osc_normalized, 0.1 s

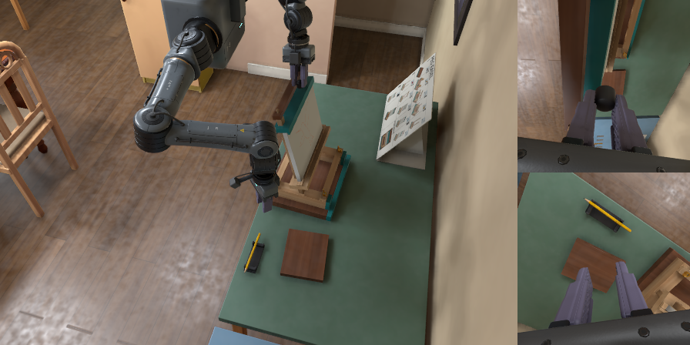R 329 -500 319, -1 0 -100, -67 74 0, 30. L 347 -118 503, 12 -25 -96, 98 -10 15, 22. Base. Camera 574 -1334 1464, -20 63 -75, 96 27 -2

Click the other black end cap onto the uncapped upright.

[0.000, 0.000, 0.000, 0.000, 0.000, 0.000, 0.36, -0.076, -0.130, -0.001, -0.005, -0.017, -0.142, 1.00, 0.000, 0.000, 0.000]
